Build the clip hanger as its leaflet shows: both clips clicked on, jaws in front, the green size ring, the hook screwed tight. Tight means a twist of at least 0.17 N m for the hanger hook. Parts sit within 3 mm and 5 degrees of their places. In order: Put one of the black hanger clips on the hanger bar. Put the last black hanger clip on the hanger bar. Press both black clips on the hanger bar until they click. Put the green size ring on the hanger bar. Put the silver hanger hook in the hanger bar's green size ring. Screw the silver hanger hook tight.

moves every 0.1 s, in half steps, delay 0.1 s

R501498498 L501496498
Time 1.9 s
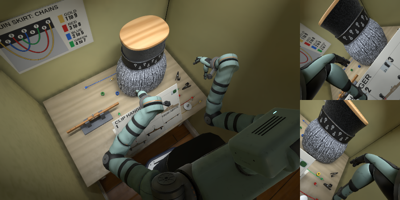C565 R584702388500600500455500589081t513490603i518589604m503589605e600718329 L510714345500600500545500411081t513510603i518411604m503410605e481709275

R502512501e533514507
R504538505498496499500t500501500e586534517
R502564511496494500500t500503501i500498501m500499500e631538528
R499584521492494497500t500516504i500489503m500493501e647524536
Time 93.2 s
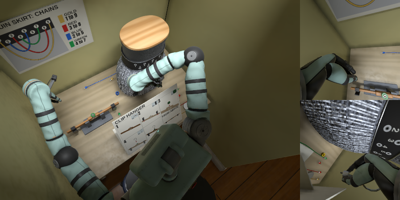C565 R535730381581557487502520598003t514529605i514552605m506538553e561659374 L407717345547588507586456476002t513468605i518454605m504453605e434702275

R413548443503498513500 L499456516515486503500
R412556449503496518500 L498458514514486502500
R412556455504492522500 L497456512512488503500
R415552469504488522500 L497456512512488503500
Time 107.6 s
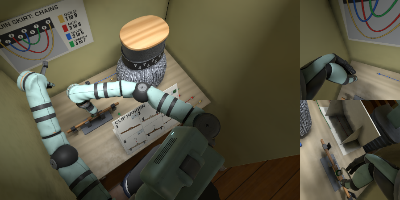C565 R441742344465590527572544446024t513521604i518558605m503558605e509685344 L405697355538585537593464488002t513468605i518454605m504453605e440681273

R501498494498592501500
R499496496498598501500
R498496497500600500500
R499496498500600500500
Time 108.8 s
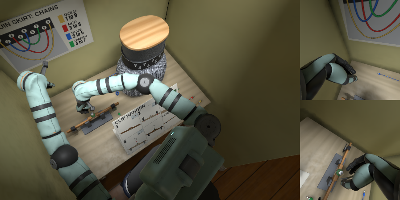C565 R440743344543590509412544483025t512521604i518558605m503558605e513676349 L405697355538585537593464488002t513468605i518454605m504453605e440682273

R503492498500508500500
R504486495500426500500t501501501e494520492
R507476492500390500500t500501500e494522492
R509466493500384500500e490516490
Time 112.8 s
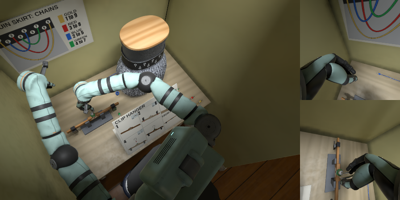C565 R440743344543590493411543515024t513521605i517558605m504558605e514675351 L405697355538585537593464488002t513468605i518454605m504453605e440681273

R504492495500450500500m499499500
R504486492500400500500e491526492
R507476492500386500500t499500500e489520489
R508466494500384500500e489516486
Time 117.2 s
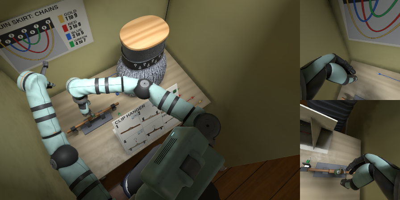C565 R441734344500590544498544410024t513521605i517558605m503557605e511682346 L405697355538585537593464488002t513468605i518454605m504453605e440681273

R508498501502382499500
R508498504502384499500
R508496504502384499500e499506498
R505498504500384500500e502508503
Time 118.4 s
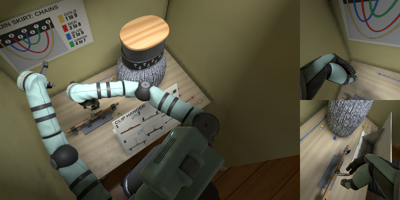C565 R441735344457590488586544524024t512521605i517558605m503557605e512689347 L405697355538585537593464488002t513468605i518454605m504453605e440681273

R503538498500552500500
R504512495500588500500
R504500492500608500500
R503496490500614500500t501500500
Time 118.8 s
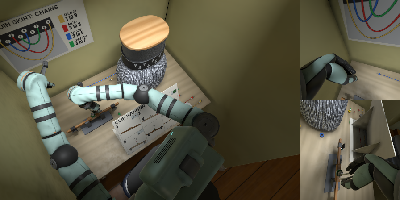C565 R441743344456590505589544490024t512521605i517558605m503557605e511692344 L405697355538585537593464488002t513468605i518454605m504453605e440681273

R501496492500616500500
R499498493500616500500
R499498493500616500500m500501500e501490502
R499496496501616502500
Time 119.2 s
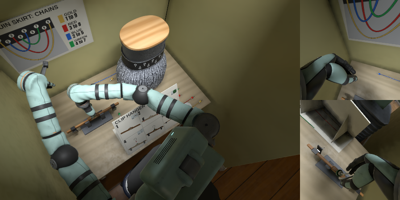C565 R441743344481590540540544420024t512521605i517558605m503556605e509691343 L405697355538585537593464488002t513468605i518454605m504453605e440681273

R496496498500616503500
R496496498498616501500
R497498500498616501500
R497498502498616501500e511484517
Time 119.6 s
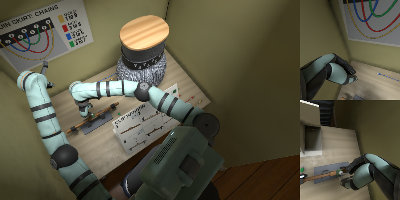C565 R441743344519590540462544419025t512520605i517558605m504558605e511689346 L405697355538585537593464488002t513468605i518454605m504453605e440681273

R498496501498616501500t501501499
R500496503500616500500
R499496506500616500500
R501496504500600503500
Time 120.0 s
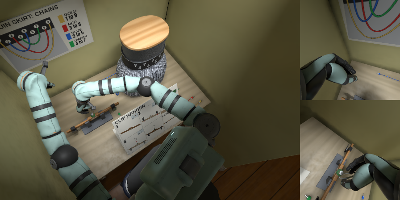C565 R440743343543590511413544478025t512521604i517558605m503558605e514684350 L405697355538585537593464488002t513468605i518454605m504453605e440681273

R503492500500518503500t501504500i500497500m500498500
R505486494500430500500t501508499i500495499m500497499
R507474492500390500500t501510498i500494499m500497499
R508464494500384500500t500497501i500502500m500501500
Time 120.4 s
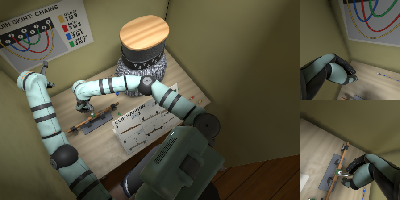C565 R441741343541590514414544472017t513526603i517554605m503556605e515683351 L405697355538585537593464488002t513468605i518454605m504453605e440681273

R508462494502384499500i500504501e482496476
R509468495502384499500e479494473
R509476495500382500500
R510488497500384500500
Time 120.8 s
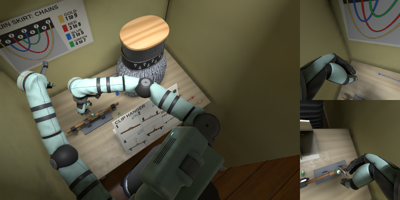C565 R441735344520590539459544420022t513523604i518557605m503557605e512683348 L405697355538585537593464488002t513468605i518454605m504453605e440682273

R510496500502384499500
R510496503502384499500
R510498503502384499500
R510498503502384499500
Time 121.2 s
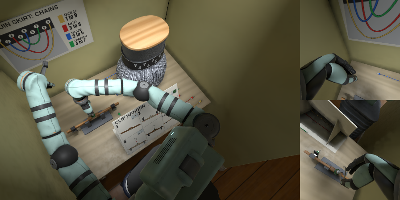C565 R441734344477590537545544423023t513522605i517557605m503558605e510685345 L405697355538585537593464488002t513468605i518454605m504453605e440681273

R508496504502384499500
R505498506503384500500e500506500
R504504505503384500500
R504512505502394499500
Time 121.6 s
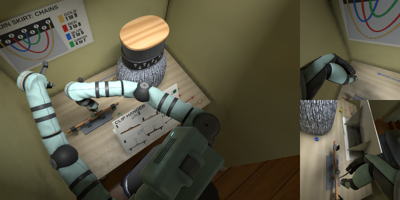C565 R441734344456590506589544488023t513522605i517557605m503558605e510688345 L405697355538585537593464488002t513468605i518454605m504453605e440681273

R502532503500438500500
R502550499500492500500
R504536495500548500500
R505512494501590502500
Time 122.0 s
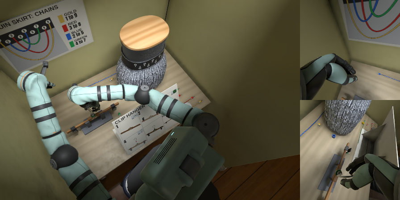C565 R441741344457590490588544520023t513522605i517557605m503558605e511694345 L405697355538585537593464488002t513468605i518454605m504453605e440681273

R504500492501608502500
R503496490500614500500
R501496492498616501500
R501496494498616501500
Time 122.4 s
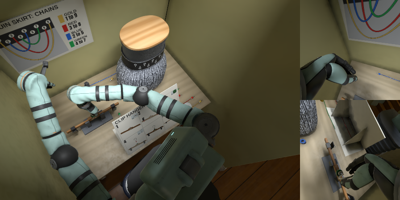C565 R441743344465590528571544445024t513521605i517557605m504558605e510693343 L405697355538585537593464488002t513468605i518454605m504453605e440681273

R499496496498616501500
R496496495500616500500
R498496497500616500500
R498496497498616501500e508490517
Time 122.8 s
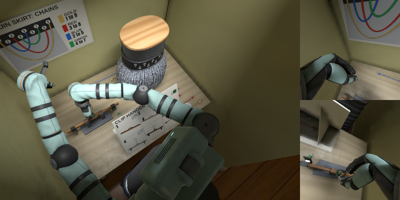C565 R441743344495590544511544411024t513521605i517557605m504558605e510692343 L405697355538585537593464488002t513468605i518454605m504453605e440681273

R497496500500616503500
R497496502501616502500m499499501
R498496504498616501500
R500496503498616501500
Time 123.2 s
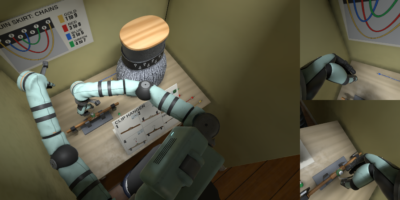C565 R440743344531589532438545436024t512521605i517557605m503558605e513689348 L405697355538585537593464488002t513468605i518454605m504453605e440681273

R501498504498616501500m500499500
R502498506500608503500t501500499e504478512
R502496503501568502500m500499499
hold
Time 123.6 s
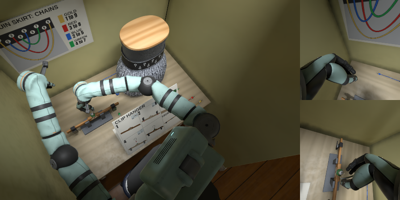C565 R440743344544590498410544506024t513521604i517557605m503558606e515686352 L405697355538585537593464488002t513468605i518454605m504453605e440681273

hold
R503498498498500501500t500500501
hold
R503496500500500500500
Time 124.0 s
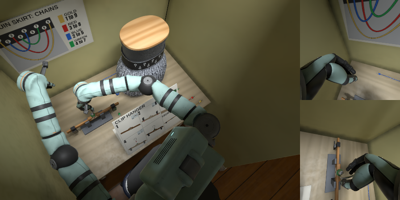C565 R440743343543590493411543515024t513521604i517557605m503557605e515685352 L405697355538585537593464488002t513468605i518454605m504453605e440681273

Rm501500500
Rm501501500
R503496498500492500500
R504492495500450500500
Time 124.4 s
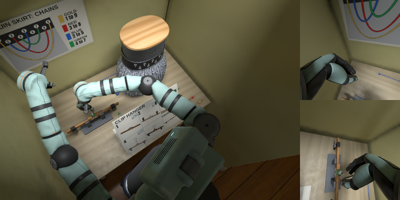C565 R440743344543590493411543514024t513521605i517557605m504557605e515685352 L405697355538585537593464488002t513468605i518454605m504453605e440681273

R507486492500406500500
R507474492500388500500m499500500
R508466494502384499500
R508464494502384499500
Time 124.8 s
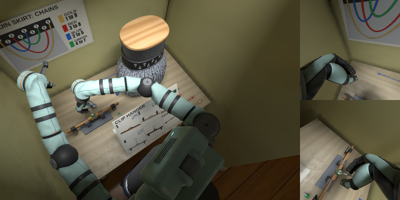C565 R441739344537590523423544454024t513521605i517557605m504558605e514687351 L405697355538585537593464488002t513468605i518454605m504453605e440681273

R509466495500384500500
R510476497500382500500
R510488500502384499500
R510494500502384499500
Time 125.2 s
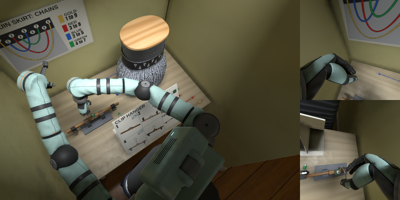C565 R441734344505590543488544411024t513521605i517557605m503558605e512687347 L405697355538585537593464488002t513468605i518454605m504453605e440681273

R511496501502384499500e489500483
R510498503502384499500e492500486
R508498504502384499500
R505496504500384500500
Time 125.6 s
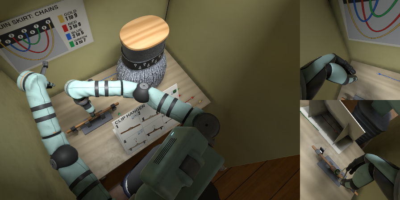C565 R441734344469590532562544435024t513521605i517557605m503558605e510687344 L405697355538585537593464488002t513468605i518454605m504453605e440681273

R504498505500384500500
R504502505503384500500e504510505
R504512505503394500500
R502534503500438500500
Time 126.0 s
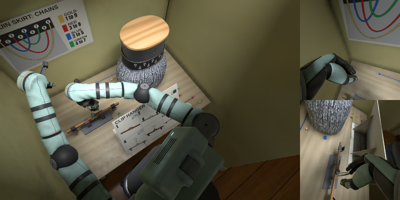C565 R441735344456590497589544507024t513521605i517557605m503558605e511690345 L405697355538585537593464488002t513468605i518454605m504453605e440681273

R504548499500492500500
R505534496500548500500
R504512492500590500500
R504500492501608502500
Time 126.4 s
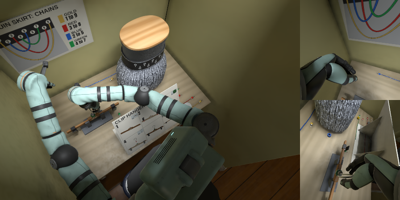C565 R441743344456590500590544499024t513521605i517557605m503558605e511695344 L405697355538585537593464488002t513468605i518454605m504453605e440681273

R504498492501614502500
R501496492500616500500
R499496493498616501500
R498496494498616501500e500488503
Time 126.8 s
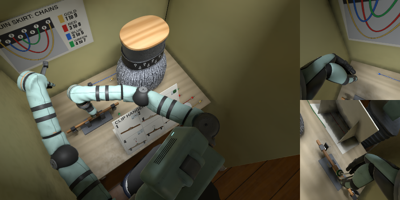C565 R441743344472590535557544431024t513521605i517557605m503558605e510693342 L405697355538585537593464488002t513468605i518454605m504453605e440681273

R498498494498616501500
R498496497500616500500
R496496498500616500500
R496496501498616501500m500501501
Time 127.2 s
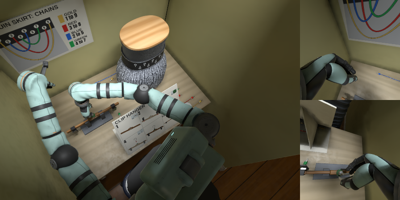C565 R441743344504590544491544411024t513521605i517557605m503557605e511691344 L405697355538585537593464488002t513468605i518454605m504453605e440681273

R497496502500616503500
R500498503501616502500t500501499
R500498503498616501500
R499496506498616501500
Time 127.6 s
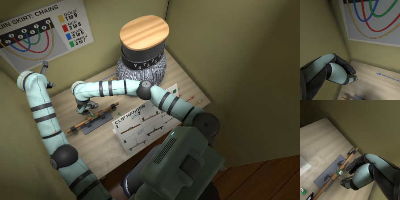C565 R441743344537590525425545451024t512521605i517557605m504558606e513690349 L405697355538585537593464488002t513468605i518454605m504453605e440681273

R501496504498600501500
R503492498500518500500t501500500m500500499
R505486494500430500500
R507474492500392500500
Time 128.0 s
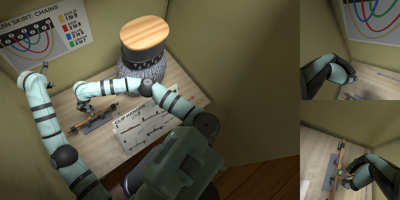C565 R440743344544590501410544499024t512521604i517557605m503558606e515688351 L405697355538585537593464488002t513468605i518454605m504453605e440681273

R508464494500384500500
R508462494500382500500e483488478
R509468495500384500500
R510478497500384500500
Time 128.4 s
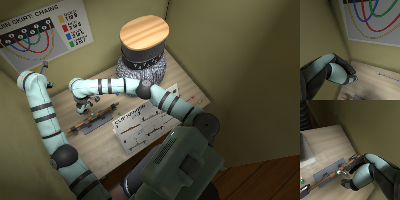C565 R441737344528590534443544431024t513521604i517557605m504558605e513688349 L405697355538585537593464488002t513468605i518454605m504453605e440681273

R510488497502384499500e483494475
R510494500502384499500
R510494503502384499500
R510496503502384499500
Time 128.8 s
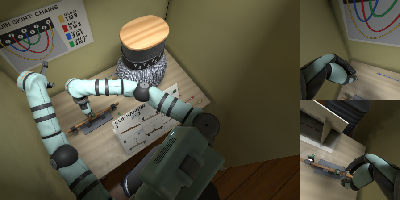C565 R441734344486590542527544414024t513521604i517557605m504558605e510687345 L405697355538585537593464488002t513468605i518454605m504453605e440681273

R508498504500384500500
R506498505500384500500
R505498504502384499500
R504502505503384500500e504506505
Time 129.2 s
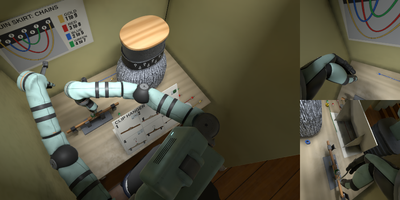C565 R441734344460590520580544459024t513521604i517557605m504558605e510689344 L405697355538585537593464488002t513468605i518454605m504453605e440681273

R504508505501394502500
R502504503500436500500
R503498500500478500500
hold
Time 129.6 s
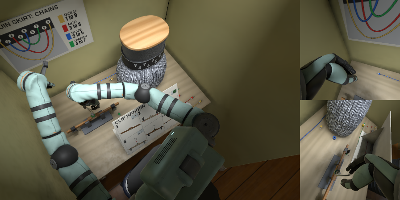C565 R441735344457590489587544523024t513521604i517557605m504558605e511692346 L405697355538585537593464488002t513468605i518454605m504453605e440681273

hold
R503526498500504500500
R503550498500516500500
R505536496500552500500
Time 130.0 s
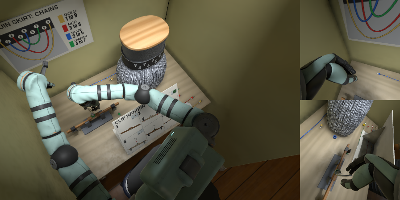C565 R441740344457590489587544522024t513521604i517557605m504558605e511693345 L405697355538585537593464488002t513468605i518454605m504453605e440681273

R505512494500588500500
R504500492501608502500
R504498492500614500500t500500501
R501496492500616500500m500499501
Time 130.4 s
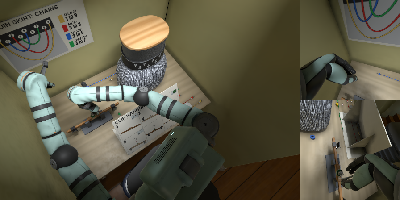C565 R441743344458590515585544471024t512521604i517557605m504558605e510695343 L405697355538585537593464488002t513468605i518454605m504453605e440681273

R499496493500616500500
R499496493498616501500
R499496496498616501500e502492509
R498498497500616500500m499500500
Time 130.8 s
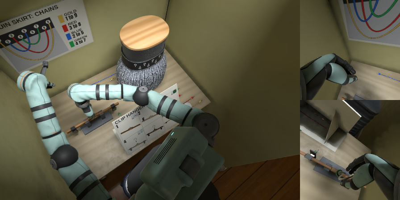C565 R441743344490590543521544413025t512520605i517557605m504557606e510693343 L405697355538585537593464488002t513468605i518454605m504453605e440681273

R496496498500616500500t501501499
R497496500500616503500m499500499
R497496502500616503500e513490523
R498496504498616501500
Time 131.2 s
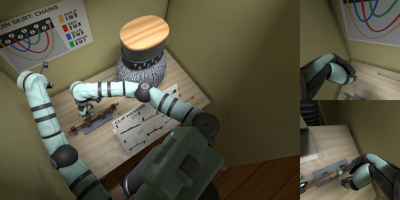C565 R441743343523590538453544424024t512521604i517557605m503558606e512692347 L405697355538585537593464488002t513468605i518454605m504453605e440681273

R498496504498616501500t502501500
R501496504500616500500
R504496505501600502500
R503492500500516503500m501500500
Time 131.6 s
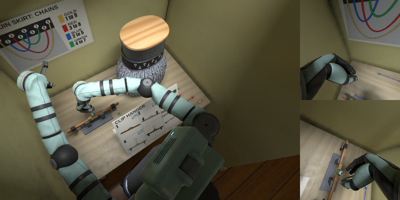C565 R440743344544590506411544488024t513521604i517557605m503558605e515688351 L405697355538585537593464488002t513468605i518454605m504453605e440681273

R504486495498430501500
R505476491500392500500t499500500
R507464492502384499500
R509462493502384499500e482488476
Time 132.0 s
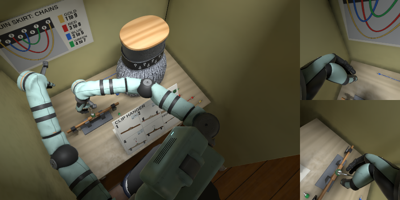C565 R440740344537590523423544454024t513522604i517557605m504558605e514689351 L405697355538585537593464488002t513468605i518454605m504453605e440681273

R511466494500384500500
R510476497500382500500t500499500
R510490500502384499500
R510496500502384499500
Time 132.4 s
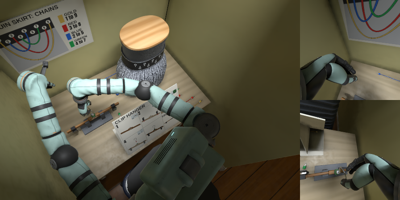C565 R441734344505590544487544411024t513521604i517557605m504558605e512687347 L405697355538585537593464488002t513468605i518454605m504453605e440681273

R510496503502384499500
R510496503502384499500
R508496504502384499500
R507498502502384499500
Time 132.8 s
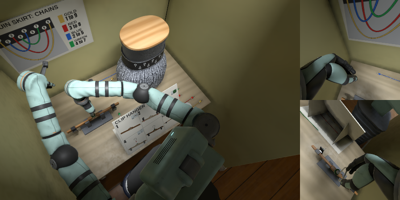C565 R441734344469590532562544435024t513521604i517557605m504558605e510689344 L405697355538585537593464488002t513468605i518454605m504453605e440681273

R505498504502384499500e500506500
R505502506502384499500e505502506
R502512506500394500500e507504509
R502532503500438500500e504516502
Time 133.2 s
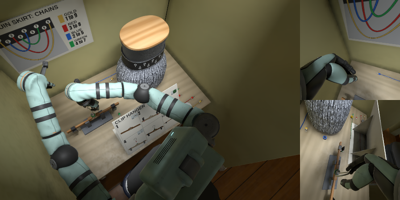C565 R441735344456590501590544498024t513521604i517557605m504558605e511690345 L405697355538585537593464488002t513468605i518454605m504453605e440681273

R503550498501492502500e498528491
R504536495501548502500
R505512494500588500500
R504500492500608500500
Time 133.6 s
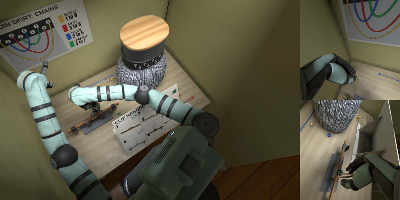C565 R441744344456590501590544499024t513521604i517557605m504558605e511694345 L405697355538585537593464488002t513468605i518454605m504453605e440681273

R503496490500616500500
R502496493498616501500m499500500
R501496494500616503500
R498496494500616500500
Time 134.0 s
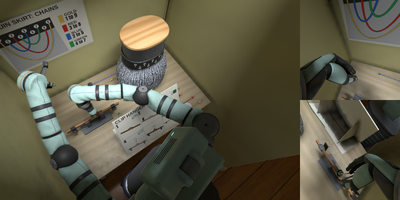C565 R441744344472590534557544430025t512521604i517557605m504558605e510692343 L405697355538585537593464488002t513468605i518454605m504453605e440681273

R496496495500616500500
R496496495498616501500t500501501m500500501e506490511
R498498497498616501500
R498496501500616500500
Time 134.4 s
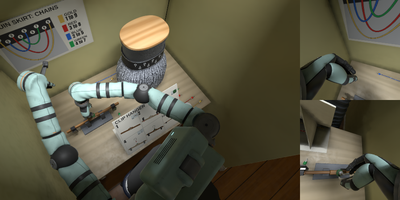C565 R441743344509590543481544412025t512520605i517557605m504558605e511690345 L405697355538585537593464488002t513468605i518454605m504453605e440681273

R497496502500616500500t501502500m499500500
R497496502500616503500
R500498503500616503500
R501498504498616501500t502501499
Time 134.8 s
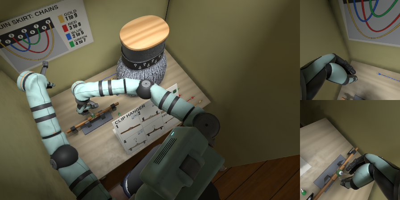C565 R440743343537590524425544451024t512521605i517557605m503558606e513688349 L405697355538585537593464488002t513468605i518454605m504453605e440681273

R502496506498608501500
R502496503501566502500
R503496500500522500500
Rm501500500
